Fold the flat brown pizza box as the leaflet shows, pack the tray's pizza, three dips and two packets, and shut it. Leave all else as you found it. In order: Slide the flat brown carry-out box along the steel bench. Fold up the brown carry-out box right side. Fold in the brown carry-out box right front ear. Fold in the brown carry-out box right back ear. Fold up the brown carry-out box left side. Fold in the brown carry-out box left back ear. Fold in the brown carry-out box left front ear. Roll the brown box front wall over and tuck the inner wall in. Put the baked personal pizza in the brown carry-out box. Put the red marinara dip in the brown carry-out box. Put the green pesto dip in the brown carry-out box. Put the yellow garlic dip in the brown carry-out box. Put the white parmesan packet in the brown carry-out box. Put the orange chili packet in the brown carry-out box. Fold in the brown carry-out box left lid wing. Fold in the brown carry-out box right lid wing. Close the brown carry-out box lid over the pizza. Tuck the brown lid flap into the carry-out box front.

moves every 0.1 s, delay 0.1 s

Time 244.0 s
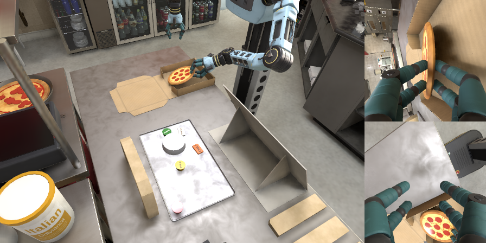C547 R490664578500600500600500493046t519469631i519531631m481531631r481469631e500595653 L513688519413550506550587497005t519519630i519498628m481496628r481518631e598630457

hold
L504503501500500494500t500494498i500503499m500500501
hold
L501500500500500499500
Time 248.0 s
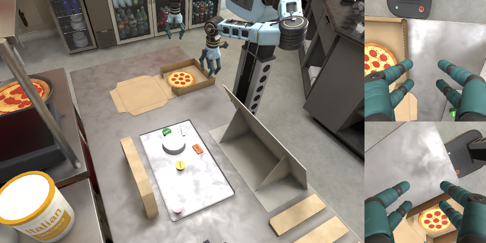C547 R490664578500600500600500493046t519469631i519531631m481531631r481469631e500595653 L533662484500600501544501410038t519527631i519473631m481473631r481527631e597594443

hold
hold
hold
B499501499
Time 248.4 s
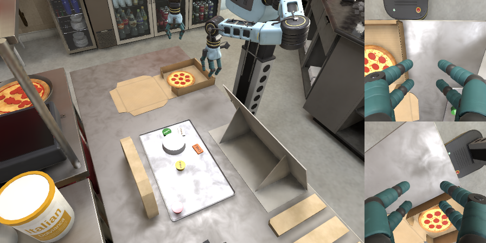C547 R490664578500600500600500493046t519469631i519531631m481531631r481469631e500595653 L533662484500600501543501410038t519527631i519473631m481473631r481527631e597594443

B497503494
B494506487
B491509480
B487512473
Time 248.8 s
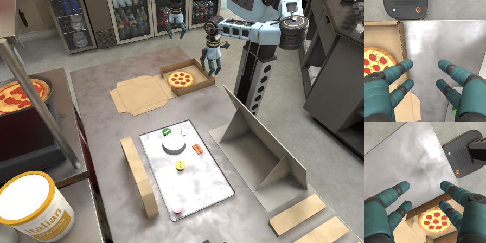C547 R492664580500600500600500490046t519469631i519531631m481531631r481469631e504595654 L533662485500600501541500409038t519527631i519473631m481473631r481527631e596594442

B484515466
B482519460
B479522454
B477524449
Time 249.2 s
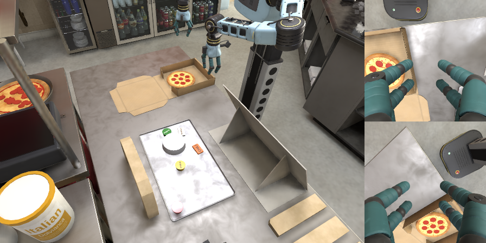C547 R503664589500600500598500480046t519469631i519531631m481531631r481469631e521595660 L534662489500600500531500405038t519527631i519473631m481473631r481527631e592594440

B474527443
B472530438
B470532433
B469533429
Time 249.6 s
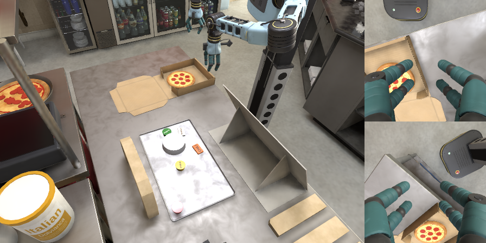C547 R526664600500600500592500460046t519469631i519531631m481531631r481469631e561595667 L536662496500600500511500401038t519527631i519473631m481473631r481527631e583594436

B467535426
B466537423
B465539420
B464540417
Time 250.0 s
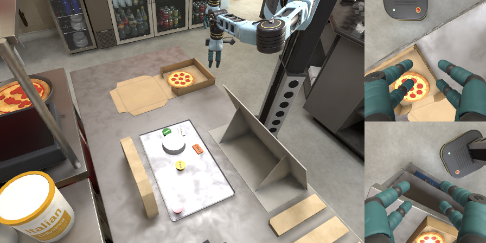C547 R551664607500600500582500443046t519469631i519531631m481531631r481469631e592595666 L540662503501600500491500400038t519527631i519473631m481473631r481527631e575594435

B463541416
B463541415
B463541415
B462541415
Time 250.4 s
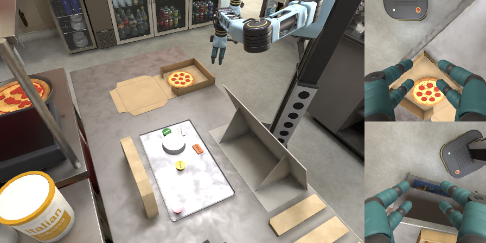C547 R583664607500600500565500424046t519469631i519531631m481531631r481469631e638595654 L546662510501600500466500406038t519527631i519473631m481473631r481527631e563594436

B463541416
B464540417
B464539419
B465538421
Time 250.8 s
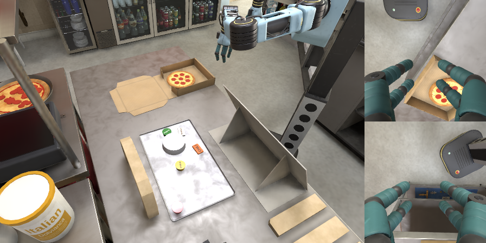C547 R614664600500600500544500410046t519469631i519531631m481531631r481469631e679595632 L554662515501600500444500417038t519527631i519473631m481473631r481527631e551594439

B467536424
B468534428
B470533432
B472531436
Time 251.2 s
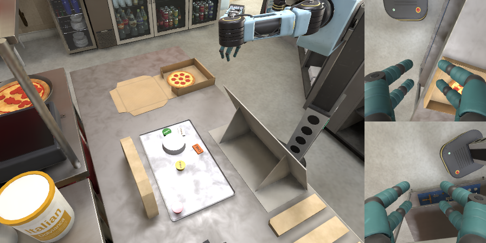C547 R639664588500600500523500403046t519469631i519531631m481531631r481469631e711595603 L562662518501600500427500432038t519527631i519473631m481473631r481527631e542594445

B474528441
B475525447
B478522452
B481519458
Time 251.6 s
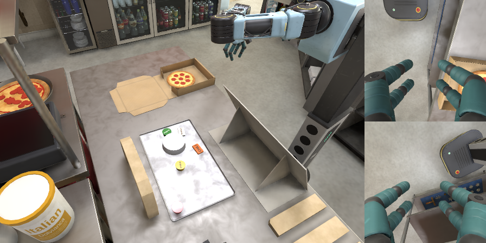C547 R656664574500600500506500400046t519469631i519531631m481531631r481469631e730595576 L568662519501600500416501446038t519527631i519473631m481473631r481527631e536594450

B484516465
B487513471
B490511477
B493508484
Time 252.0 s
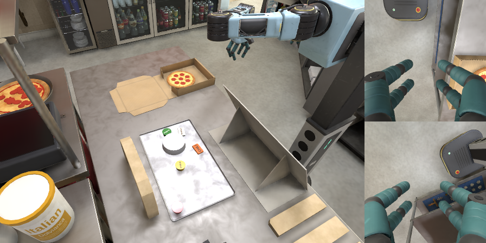C547 R665664565500600500495500400046t519469631i519531631m481531631r481469631e740595558 L572662519501600500411501455038t519527631i519473631m481473631r481527631e533594455

B496504492
hold
hold
L479499483500493503500t500505500i500495500m500495500r500506500
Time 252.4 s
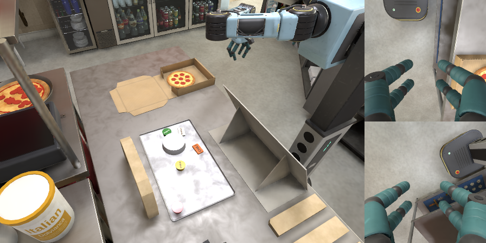C547 R667664563500600500493500400046t519469631i519531631m481531631r481469631e742595553 L573662519501600500410501456038t519527631i519473631m481473631r481527631e532594456

L456499464500486505500t500507500i500493500m500493500r500507500
L438499449501481507500r500507500
L432499444501479508500
L431499444500478508500
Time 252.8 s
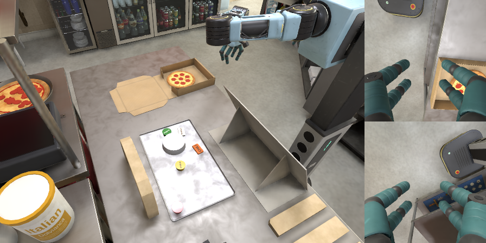C547 R667664563500600500493500400046t519469631i519531631m481531631r481469631e742595553 L559662509496600501417497444050t519533631i519467631m481467631r481533631e531593443

L431500445500478508500
L431500446499478508500
L431499445499477509500
L430498444499477509500
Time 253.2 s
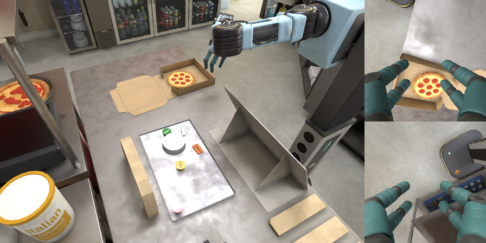C547 R667664563500600500493500400046t519469631i519531631m481531631r481469631e742595553 L535662492488599499434491425051t519534631i519467631m481466631r481534631e534590421

L430499443500477509500e520494462
L432499442500478509500e519496468
L435499442500478509500e518497473
L442499439500478509500e518496476
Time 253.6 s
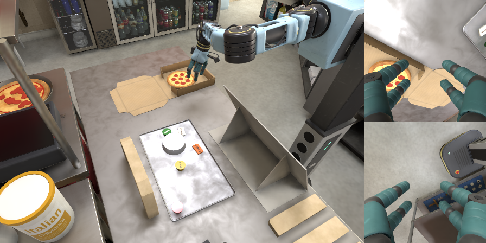C547 R667664563500600500493500400046t519469631i519531631m481531631r481469631e742595553 L512662474480598495456486411051t519534631i519467631m481466631r481534631e541587407

L449499435500478509500e519496477
L459499430500478509500e523495474
L467499425500478509500
L477499421500477509500
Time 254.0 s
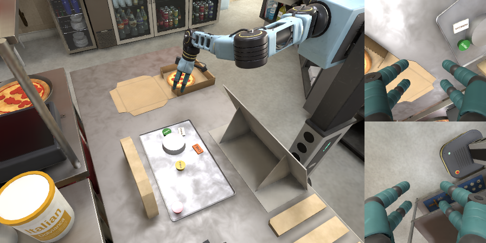C547 R667664563500600500493500400046t519469631i519531631m481531631r481469631e742595553 L495662454473596490481484403051t519534631i519467631m481466631r481534631e547585398

L485499417500477509500
L492499414499478509500e536493473
L496499413499478508500e537495475
L499499412500478508500e535497479
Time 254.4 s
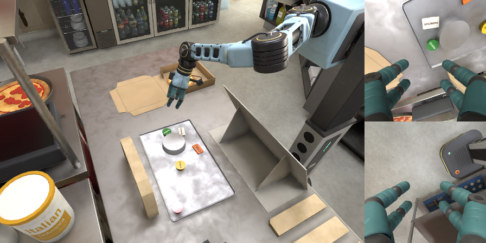C547 R667664563500600500493500400046t519469631i519531631m481531631r481469631e742595553 L488662426467593482508484402051t519534631i519467631m481466631r481534631e558583389

L500500412500478508500e533498482
L502503412500478508500e531498485
L503506413500478508500e526503488
L506509415500478508500e524504490
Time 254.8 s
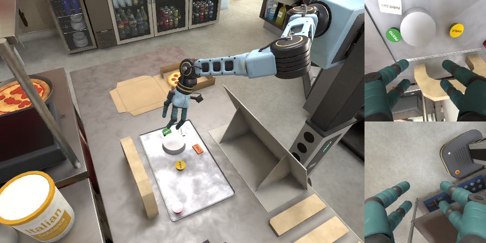C547 R667664563500600500493500400046t519469631i519531631m481531631r481469631e742595553 L487663398465590475533487407051t519534631i519467631m481466631r481534631e569582382

L508513417500478508500e515501494
L511518418500478508500e505492499
L513521419499479508500e499494501
L515524420499479508500e499505500
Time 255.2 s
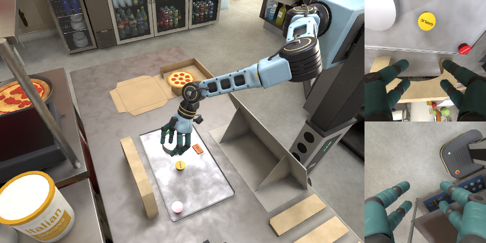C547 R667664563500600500493500400046t519469631i519531631m481531631r481469631e742595553 L489668366465587465559492419052t519534631i519466631m481466631r481534631e574581380

L516526421499479508500e500518499
Re499501500 L517528421500479508500e500528499
L517527426500480507500e497534501
L513519447500485505500
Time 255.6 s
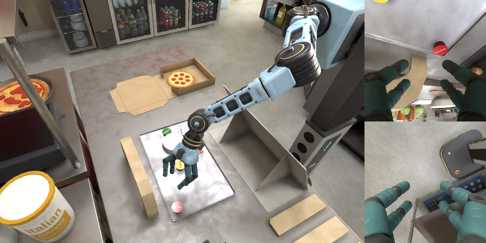C547 R667664563500600500493500400046t519469631i519531631m481531631r481469631e742595553 L493676343466584458575497433052t519534631i519466631m481466631r481534631e574586380

hold
hold
L501499499499499501500
hold
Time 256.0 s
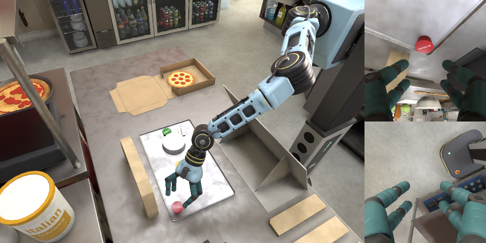C547 R667664563500600500493500400046t519469631i519531631m481531631r481469631e742595553 L495680333468583455581500441052t519534631i519466631m481466631r481534631e574593380

hold
hold
L497515496
L493528492
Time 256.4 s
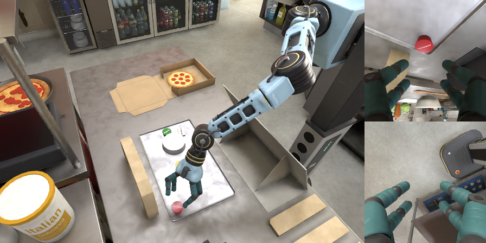C547 R667664563500600500493500400046t519469631i519531631m481531631r481469631e742595553 L495681332467583455581500441052t519534631i519466631m481466631r481534631e573594380

L491536490
L492534491e484544517
L494527493e489539517
L497521496
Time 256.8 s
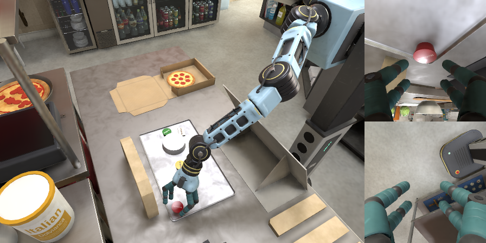C547 R667664563500600500493500400046t519469631i519531631m481531631r481469631e742595553 L492692329467583455581500441052t519534631i519466631m481466631r481534631e568607385

L500512498
L501506499
hold
hold
